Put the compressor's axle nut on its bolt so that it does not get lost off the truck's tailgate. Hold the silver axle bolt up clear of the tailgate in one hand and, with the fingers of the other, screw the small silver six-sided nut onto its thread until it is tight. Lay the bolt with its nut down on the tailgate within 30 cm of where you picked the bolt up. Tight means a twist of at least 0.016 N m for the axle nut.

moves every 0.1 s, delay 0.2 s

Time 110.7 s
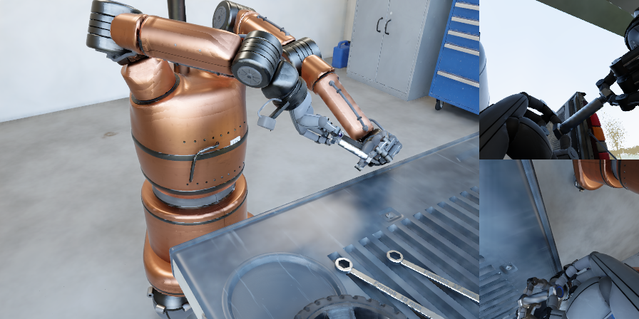C531 R545588408586539466496570571006t514525591i515550591m505537553r492536547e441543442 L557592399441509420463585537007t514475590i515448591m505462552r492464547e539577499

hold
Rt501503498i501496498
Rt499500500i500499500
Rt500498500i500502500
Rt499495500i499504500
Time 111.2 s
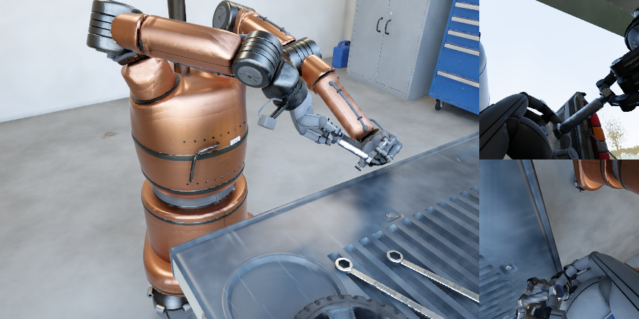C531 R545588408586539466496570571006t514525591i515550592m505537553r492536547e441543442 L557592399441509420463585537007t514475590i515448591m505462552r492464547e539577499

Rt499493500i499509499m500499502r500499502
Rt500494500i499508500m500500505r500499504
Rt500499500i499505500m500499506r500498505
Rt501501500i500501500m500500505r500499505
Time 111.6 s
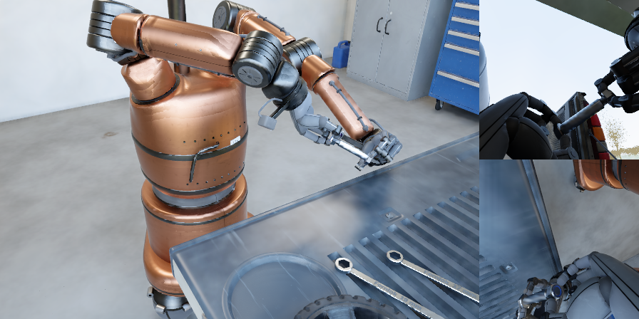C531 R545588408586539466496570571015t513519591i514557591m505537554r492535548e441543442 L557592399441509420463585537007t514475590i515448591m505462552r492464547e539577499

Rm500500504r500499504
Rm500500503r500500503
R497499501495498502500
R493497503485494506500
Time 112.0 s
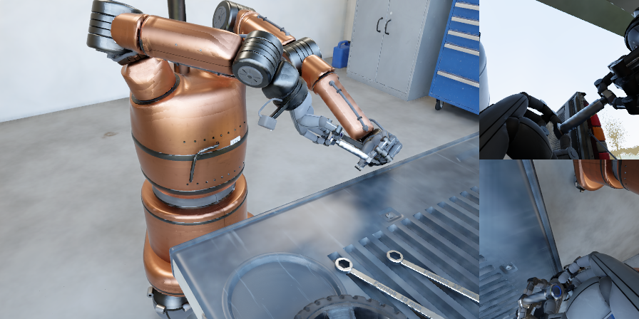C531 R545588408586539466496570571016t514519591i514559591m505537561r492534554e441543442 L557592399441509420463585537007t514475590i515448591m505462552r492464547e539577499

R491496504473488511500
R492497504461483516500
R495498502454480518500
R497499500451478519500e512467521
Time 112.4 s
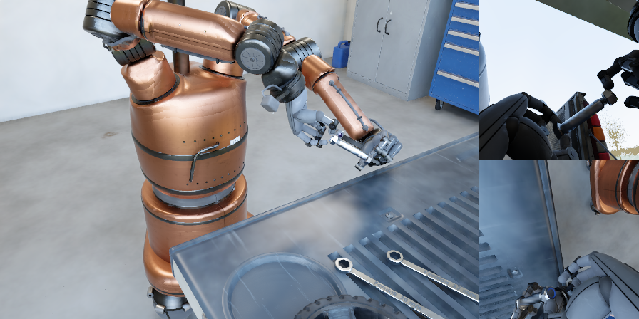C531 R542587408585539466479586547016t514519591i514559591m505536562r492534555e441537444 L557592399441509420463585537007t514475590i515448591m505462552r492464547e539577499

R498500499451478519500
R499500499452479519500
R499499499452479519500e517485517
R499499498451479519500
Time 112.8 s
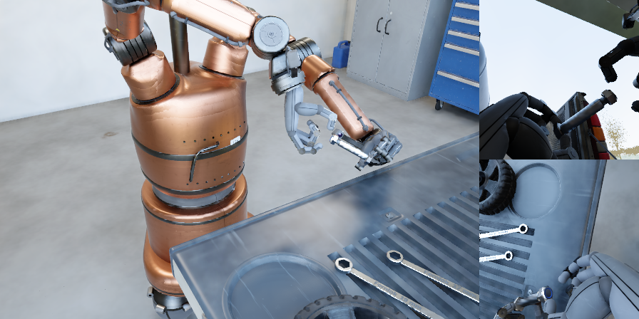C531 R541587408585539466451582471016t514519591i514559591m505536562r492534555e446523453 L557592399441509420463585537007t514475590i515448591m505462552r492464547e539577499

R500498497451479519500
R501498498451478518500
R501498499452478518500
R501498499452478519500
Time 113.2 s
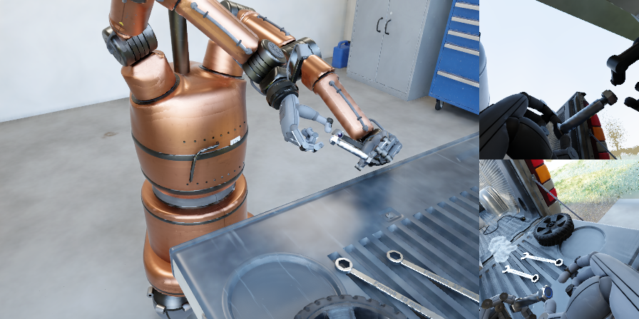C531 R540587407585539464453523415016t514519591i514559591m505536562r492534555e452519458 L557592399441509420463585537007t514475590i515448591m505462552r492464547e539577499

R501497500451478519500
R501497500452478518500
R501499500462483514500
R501499501481491507500
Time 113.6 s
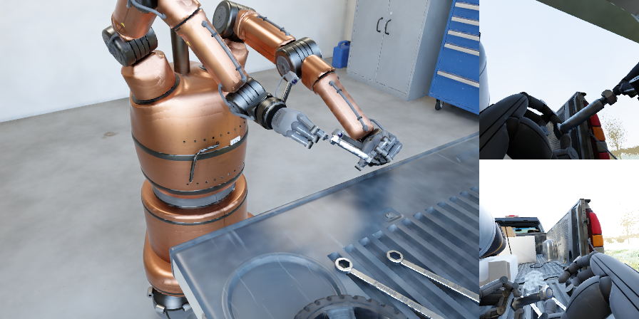C531 R541586407585539465488449415016t514519591i514559591m505536562r492534555e457524456 L557592399441509420463585537007t514475590i515448591m505462552r492464547e539577499

R500499501
hold
hold
R504501498501499500500t500505500i500495500
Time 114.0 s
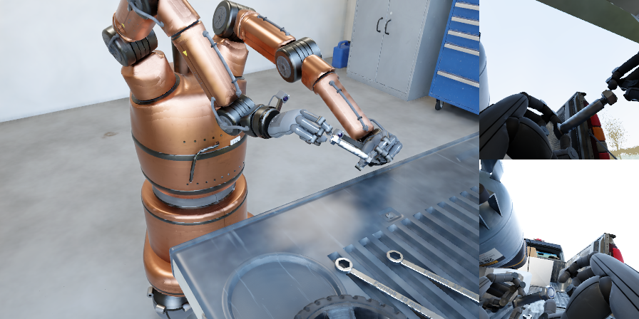C531 R541586407585539465504429430016t514519591i514559591m505536562r492534555e458527455 L557592399441509420463585537007t514475590i515448591m505462552r492464547e539577499

R507502496501498500500
R508502496
R507503498i500495500
Rt500502500
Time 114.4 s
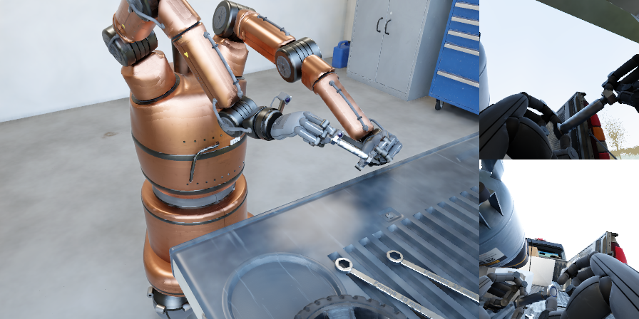C531 R543587406586539467505429429011t514523591i514555591m505536562r492534555e459528455 L557592399441509420463585537007t514475590i515448591m505462552r492464547e539577499

R501500500t500498500i501495500
Rt500496500
R500499500t500501499i500498499
Rt501506498i501497498m500500498r500500498 Lt503492498
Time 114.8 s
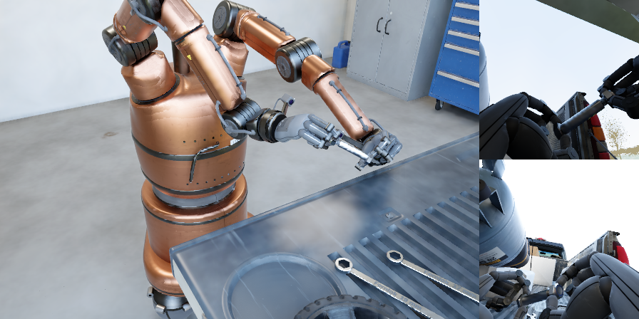C531 R544588405586539467505430429008t514523591i515551592m505536562r492534555e460529454 L557592399441509420463585537007t514475590i515448591m505462552r492464547e539577499

Rt501508497i501495497m500500497
Rr500500497
Rt501507498i501493497m500500497
R500500501503501498500r500500498
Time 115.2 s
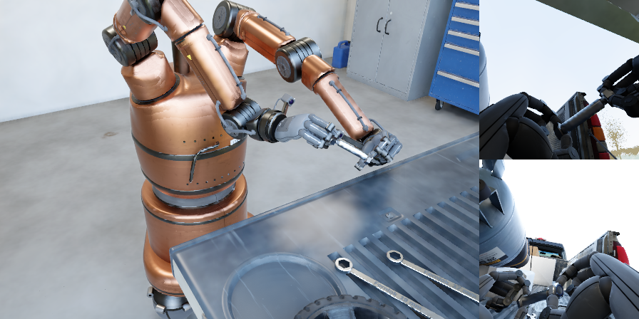C531 R544587405586539467505430429006t515525590i516550591m505536560r492534553e460529454 L557592399441509420463585537007t515475591i515448591m505462552r492464547e539577499

R500500501519508493500t500506498m500500497r500500498
R499501500536516487500r500500498
R499501501544520484500
R500501502546520484500m500500498r500500498
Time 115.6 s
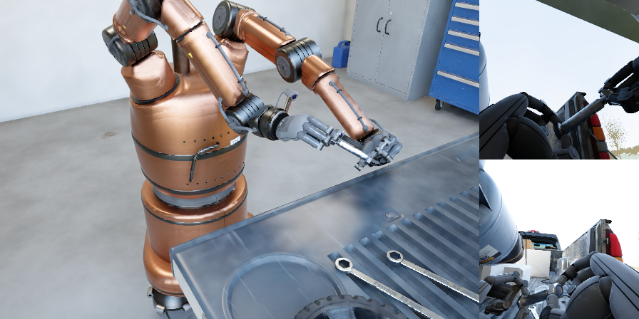C531 R544588405586539467498438421006t515525590i516550591m505537557r492534551e459528455 L557592399441509420463585537007t515475591i515448591m505462552r492464547e539577499

R500501502546520483500
R500501503546520483500
R500501502545520484500m500501498r500501499e491493501
R500501502545520484500
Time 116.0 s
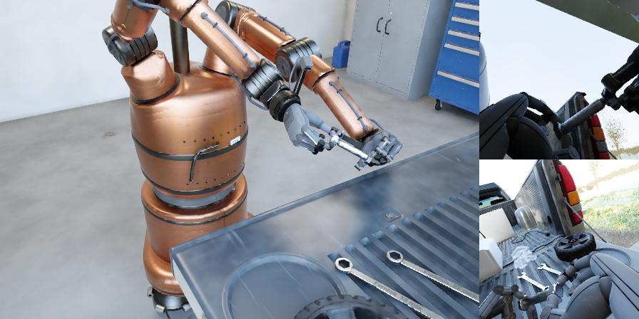C531 R544588406586538467460512409006t514525590i516550591m505537555r492534549e456523457 L557592399441509420463585537007t515475591i515448591m505462552r492464547e539577499

R500501502546520484500
R500500503546520484500e487510487
R500500502546520483500r500501499
R500501502546520483500
